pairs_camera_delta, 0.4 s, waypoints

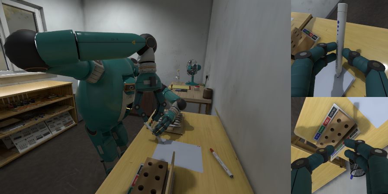R 17 67 443, 7 99 9, 93 -10 35, 17, tips 0 -18 145, 12 17 147, -12 17 147. L 53 185 690, -68 60 -43, -32 28 90, 7, tips 0 13 144, 12 -12 146, -12 -12 146. Base. Camera 428, 1 -96 -28

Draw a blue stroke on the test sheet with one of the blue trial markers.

R: position x=+0 y=+0 z=+0 grip=+1 thumb thumb_x=+0 thumb_y=+0 thumb_z=+0 index index_x=+0 index_y=+0 index_z=+0 middle middle_x=+0 middle_y=+0 middle_z=+0 | L: position x=-6 y=+5 z=-17 rotation rx=+0.0 ry=+0.0 rz=+0.1 grip=-7 thumb thumb_x=+0 thumb_y=-23 thumb_z=-12 index index_x=+0 index_y=+19 index_z=-9 middle middle_x=+0 middle_y=+20 middle_z=-10
